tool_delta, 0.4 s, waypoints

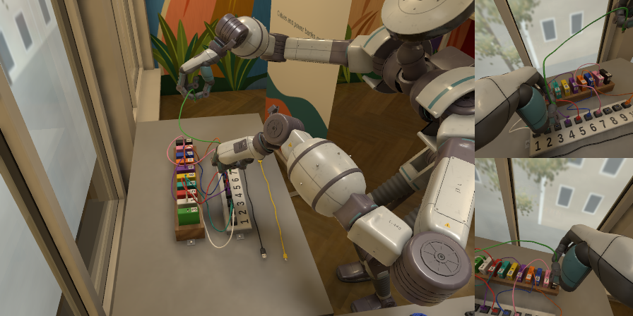R -143 590 1074, -5 94 -33, -100 -6 -1, 0, tips 22 46 133, 28 66 137, 9 55 79. L -22 709 857, -12 93 35, 98 6 18, 0, tips 24 -46 133, 28 -68 136, 9 -55 79. Base. Camera 880, 0 61 79, 100 0 0

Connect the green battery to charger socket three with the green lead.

R510508552498505502500t506524485i505476483m500500500 L444502557505499487501t503477486i504521485m500500500 B500500500
